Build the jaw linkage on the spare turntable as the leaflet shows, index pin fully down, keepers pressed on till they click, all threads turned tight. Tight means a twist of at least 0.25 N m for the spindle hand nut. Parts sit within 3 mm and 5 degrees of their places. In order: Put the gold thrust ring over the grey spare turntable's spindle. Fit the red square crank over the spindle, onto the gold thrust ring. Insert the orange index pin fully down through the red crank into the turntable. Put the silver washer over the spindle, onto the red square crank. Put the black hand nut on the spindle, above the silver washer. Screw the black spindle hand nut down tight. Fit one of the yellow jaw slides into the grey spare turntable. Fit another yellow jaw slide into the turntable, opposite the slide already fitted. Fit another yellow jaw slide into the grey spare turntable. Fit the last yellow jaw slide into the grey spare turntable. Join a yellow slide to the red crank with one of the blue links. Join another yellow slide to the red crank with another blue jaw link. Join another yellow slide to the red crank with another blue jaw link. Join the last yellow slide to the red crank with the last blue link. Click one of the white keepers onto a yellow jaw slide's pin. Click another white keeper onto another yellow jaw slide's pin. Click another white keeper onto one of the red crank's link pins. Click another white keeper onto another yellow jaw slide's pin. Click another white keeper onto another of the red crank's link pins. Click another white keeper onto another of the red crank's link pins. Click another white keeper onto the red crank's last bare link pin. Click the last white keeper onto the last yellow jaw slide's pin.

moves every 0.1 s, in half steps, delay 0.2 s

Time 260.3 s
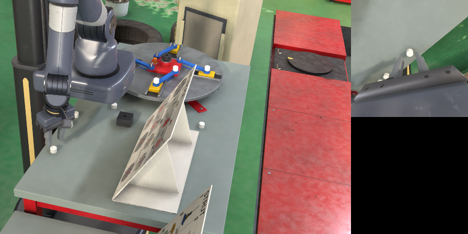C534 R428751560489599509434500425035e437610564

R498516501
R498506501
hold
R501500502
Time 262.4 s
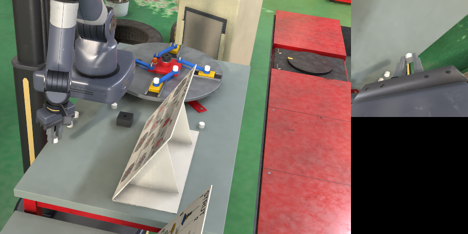C534 R429745559489599509434500425020e439604570

R554464518
R577452525500498500500
R596446532500494500500
R604442539502492499500
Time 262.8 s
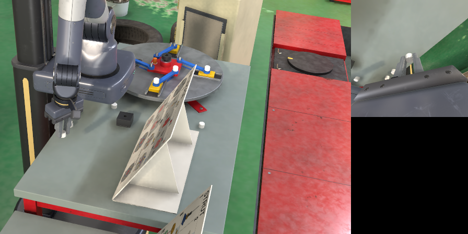C534 R439738563488599509434499425020e448598577

R608442543500490497500
R606444547500488497500
R604446551502486499500
R603446555502484499500
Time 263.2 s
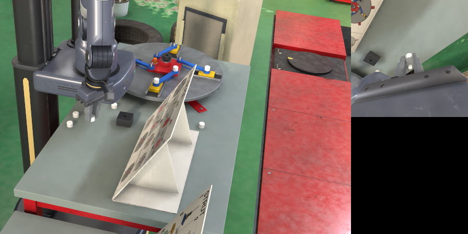C534 R462725571487599507440499420020e461589595

R600448565503482497500
R597450573503482497500
R589454580503482497500
R584454589503480497500
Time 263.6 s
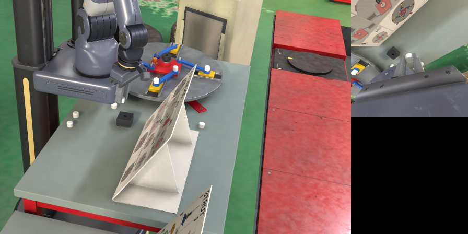C534 R483714585486599506451499413020e464584614

R573460598502480499500
R563464608502480499500
R549470616503480497500
R534476623503482497500
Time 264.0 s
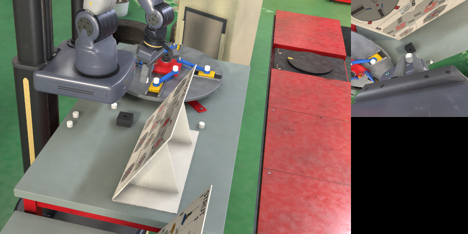C534 R499706605486599503464498407020e459582625

R516484627503482500500
R502488628503482500500
R488494627504482499500
R475500627504482499500
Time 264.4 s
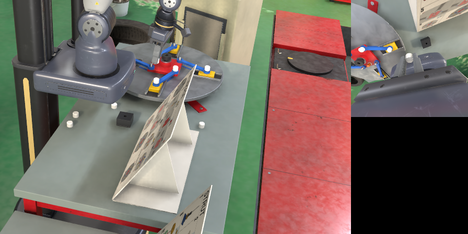C534 R503702631486599501478498403020e454582629

R464506626503484500500
R456512622504486502500
R452518618504486502500
R448524616503488500500
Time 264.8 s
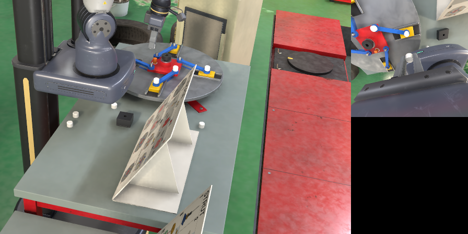C534 R496703658487599500490499401020e455582630

R442530612501492502500
R441538608503494503500
R441550601
R443562591
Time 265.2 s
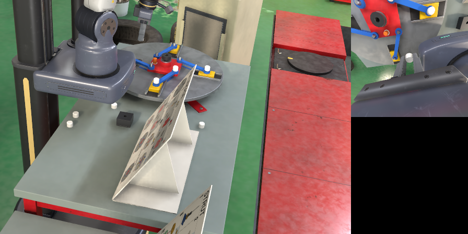C534 R484709682486599499497499400020e463583643

R452570573503500500500
R459572554
R474562532
R484550516
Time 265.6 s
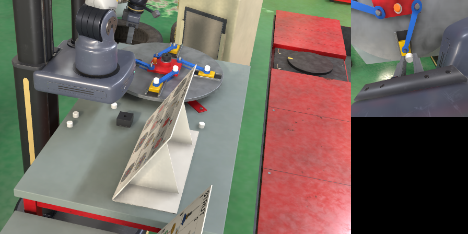C534 R474724698486599500498499400020e467590664

R495536507
R500522500
R502510499
hold
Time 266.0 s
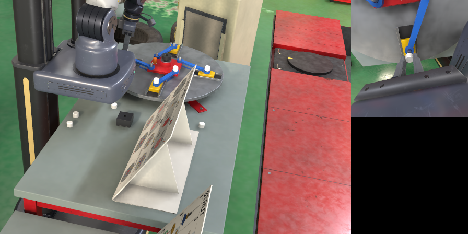C534 R472732701486599500498500400020e469595673

hold
R500500497
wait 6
R497498497
hold
hold
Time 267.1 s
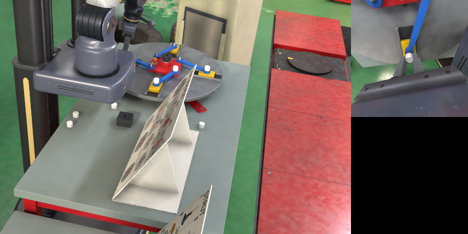C534 R472732701486599500498500400020e470595673

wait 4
R503500497
R503504497499500498500
R503506497
R500506497
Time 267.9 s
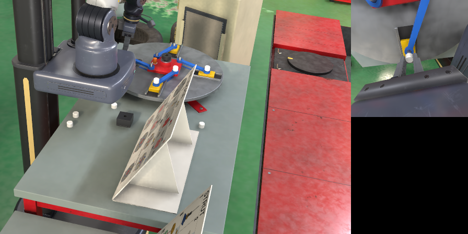C534 R472732700486599500498500400020e470596674

R500504497
R500506497
R502508499
R502508499
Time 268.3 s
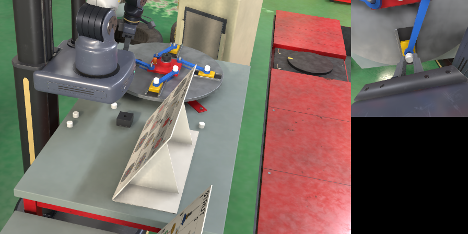C534 R472734700486599500498499400020e470596675

R500510497
R500512497
R500510497
R500510497
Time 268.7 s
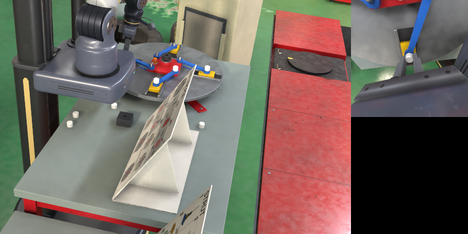C534 R472736700486599500498500400020e471598677

R500510497
R500514497
R500516497
R500498497
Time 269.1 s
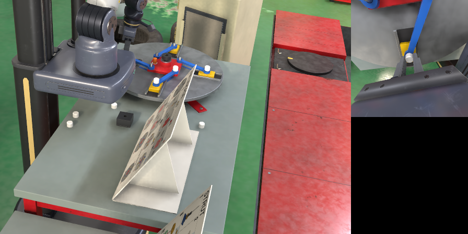C534 R472737700486599500498500400020e471598678

hold
hold
hold
hold
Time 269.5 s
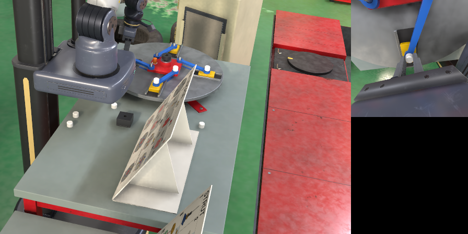C534 R472737700487599500498500400020e471599678

hold
R500494497
hold
R500494497
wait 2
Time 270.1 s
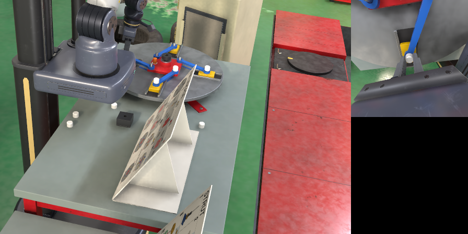C534 R472737700486599500498500400020e471598677

hold
R500498497
R500500497500500500510
hold
R499500498
R499500498
R499498498
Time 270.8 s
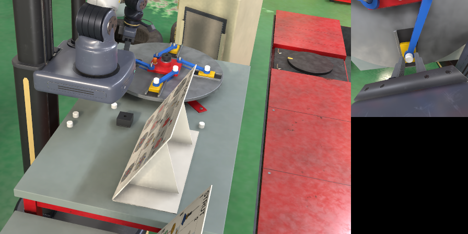C534 R472737700486599500498500400030e471598678

R500488497
R503476497500500500505
R517460496
R536448491
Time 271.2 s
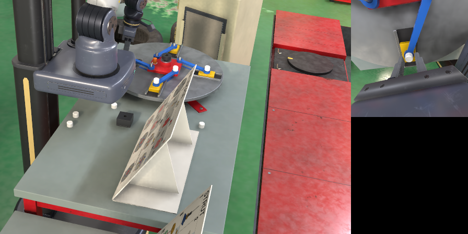C534 R472735700487599500498500400030e470597675

R567452478
R593462465
R603474449
R606484436
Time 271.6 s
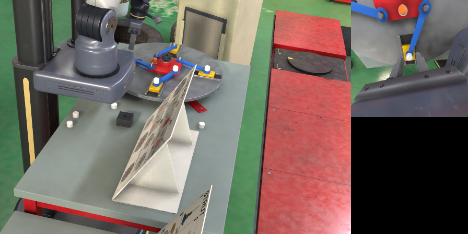C534 R483725697486599500498500400035e474592664

R601492425
R592498417
R587504410
R581506407
